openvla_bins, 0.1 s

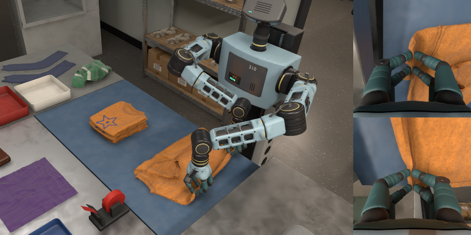R 243 142 1453, -5 81 58, -71 -44 55, 0, tips 19 -10 128, 19 6 127, -19 9 128, -19 -7 128. L 78 262 1238, -1 82 58, -85 -31 42, 0, tips 19 10 129, 19 -6 128, -19 -8 129, -19 7 129. Base. Camera 994, 7 -80 -60

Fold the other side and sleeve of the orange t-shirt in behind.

128 127 128 127 128 127 0 128 128 128 128 128 128 128 128 128 128 128 128 126 124 128 128 131 130 0 128 128 128 128 128 128 128 128 128 128 128 128 128 128 128
